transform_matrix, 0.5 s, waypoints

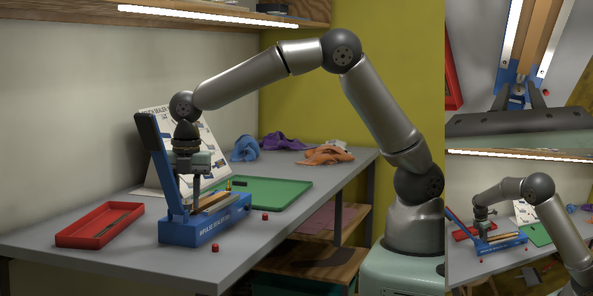R 525 270 93, 0 0 -100, -94 -34 0, 33. Camera -116 1472 452, 41 -90 -17, -91 -42 1
matrix: 0.341 -0.940 0.000 0.525 -0.940 -0.341 -0.001 0.270 0.000 0.001 -1.000 0.093; gripper: 0.033

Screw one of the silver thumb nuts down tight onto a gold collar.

matrix: 0.813 -0.582 0.000 0.524 -0.582 -0.813 -0.001 0.271 0.001 0.001 -1.000 0.094
